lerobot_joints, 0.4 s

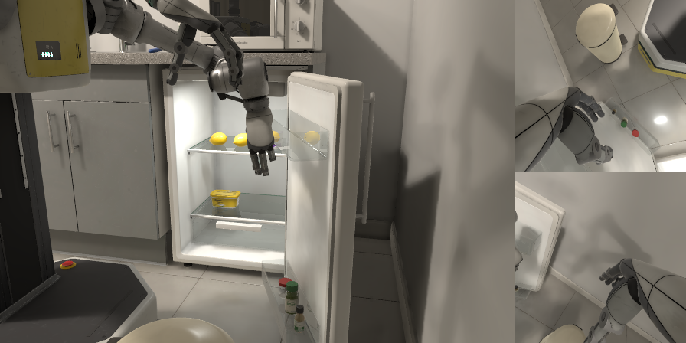R joints 81 58 -60 127 -117 92 -96, 510 -117 864, 0 0 -100, 100 0 0, 104, tips 9 -10 133, 25 112 135, 7 113 135, -11 113 131. L joints 50 48 -67 117 53 -91 -3, 544 217 634, 1 67 -75, -25 72 64, 56, tips 13 -15 134, 25 -87 135, 7 -87 135, -11 -43 71. Torso joints 530. Camera 787 -886 909, -22 94 -26, 97 22 0
{"right_j1.pos": 80.6, "right_j2.pos": 58.4, "right_j3.pos": -60.3, "right_j4.pos": 127.2, "right_j5.pos": -117.2, "right_j6.pos": 92.3, "right_j7.pos": -96.5, "right_grip.pos": 100, "right_thumb_x.pos": 8.8, "right_thumb_y.pos": -10.0, "right_thumb_z.pos": 133.1, "right_index_x.pos": 24.9, "right_index_y.pos": 112.2, "right_index_z.pos": 134.9, "right_middle_x.pos": 6.5, "right_middle_y.pos": 112.7, "right_middle_z.pos": 135.3, "right_ring_x.pos": -11.4, "right_ring_y.pos": 113.1, "right_ring_z.pos": 131.3, "left_j1.pos": 50.3, "left_j2.pos": 47.7, "left_j3.pos": -67.1, "left_j4.pos": 117.5, "left_j5.pos": 53.5, "left_j6.pos": -91.2, "left_j7.pos": -2.8, "left_grip.pos": 54, "left_thumb_x.pos": 12.7, "left_thumb_y.pos": -14.9, "left_thumb_z.pos": 134.2, "left_index_x.pos": 25.4, "left_index_y.pos": -86.7, "left_index_z.pos": 135.4, "left_middle_x.pos": 6.6, "left_middle_y.pos": -86.8, "left_middle_z.pos": 135.2, "left_ring_x.pos": -10.7, "left_ring_y.pos": -43.3, "left_ring_z.pos": 71.4, "t1.pos": 529.8}

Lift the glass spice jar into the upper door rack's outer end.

{"right_j1.pos": 79.6, "right_j2.pos": 61.4, "right_j3.pos": -59.7, "right_j4.pos": 131.3, "right_j5.pos": -116.4, "right_j6.pos": 92.3, "right_j7.pos": -95.2, "right_grip.pos": 100, "right_thumb_x.pos": 8.8, "right_thumb_y.pos": -9.9, "right_thumb_z.pos": 133.1, "right_index_x.pos": 24.9, "right_index_y.pos": 112.2, "right_index_z.pos": 134.9, "right_middle_x.pos": 6.5, "right_middle_y.pos": 112.7, "right_middle_z.pos": 135.4, "right_ring_x.pos": -11.4, "right_ring_y.pos": 113.0, "right_ring_z.pos": 131.4, "left_j1.pos": 44.2, "left_j2.pos": 41.7, "left_j3.pos": -71.1, "left_j4.pos": 105.7, "left_j5.pos": 42.3, "left_j6.pos": -80.4, "left_j7.pos": -9.1, "left_grip.pos": 53, "left_thumb_x.pos": 12.4, "left_thumb_y.pos": -15.0, "left_thumb_z.pos": 134.2, "left_index_x.pos": 25.6, "left_index_y.pos": -86.2, "left_index_z.pos": 135.4, "left_middle_x.pos": 6.5, "left_middle_y.pos": -86.6, "left_middle_z.pos": 135.2, "left_ring_x.pos": -9.9, "left_ring_y.pos": -43.3, "left_ring_z.pos": 71.3, "t1.pos": 530.2}
